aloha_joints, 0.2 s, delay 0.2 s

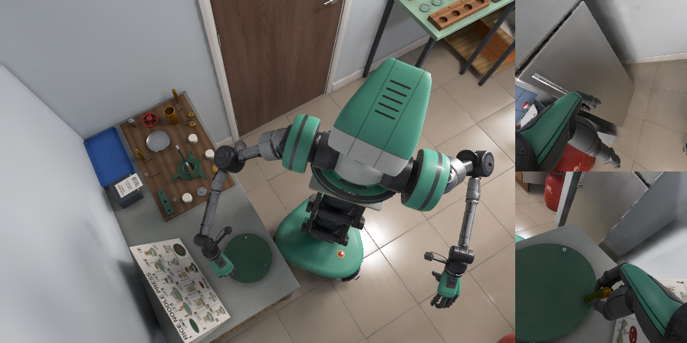R joints 15 56 -30 77 94 -56 -69, 429 -360 80, -1 -2 -100, 52 85 -3, 12, tips 16 36 124, 25 62 126, 6 63 126, -10 41 62, -21 39 56. L joints -61 34 34 125 41 -40 10, 233 441 120, -1 0 -100, -98 -17 1, 96, tips 15 12 123, 21 -106 124, 4 -106 125, -13 -107 122, -28 -104 102. Torso joints 441. Base. Camera 551 -97 1609, -35 -18 -92, -35 94 -5
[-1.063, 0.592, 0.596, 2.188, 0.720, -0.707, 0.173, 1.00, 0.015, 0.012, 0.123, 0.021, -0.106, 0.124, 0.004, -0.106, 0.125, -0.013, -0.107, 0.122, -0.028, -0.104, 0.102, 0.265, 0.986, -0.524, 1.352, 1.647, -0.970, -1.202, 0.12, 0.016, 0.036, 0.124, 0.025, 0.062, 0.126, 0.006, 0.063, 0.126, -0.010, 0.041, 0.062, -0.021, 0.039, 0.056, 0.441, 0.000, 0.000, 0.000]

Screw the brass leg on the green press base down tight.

[-1.060, 0.591, 0.593, 2.190, 0.715, -0.710, 0.176, 1.00, 0.015, 0.012, 0.123, 0.021, -0.106, 0.124, 0.004, -0.106, 0.125, -0.013, -0.107, 0.122, -0.028, -0.104, 0.102, 0.042, 1.093, -0.472, 1.636, 1.124, -0.596, -0.169, 0.00, 0.015, 0.045, 0.120, 0.023, 0.053, 0.123, 0.006, 0.055, 0.123, -0.010, 0.041, 0.058, -0.021, 0.040, 0.053, 0.441, 0.000, 0.000, -0.001]
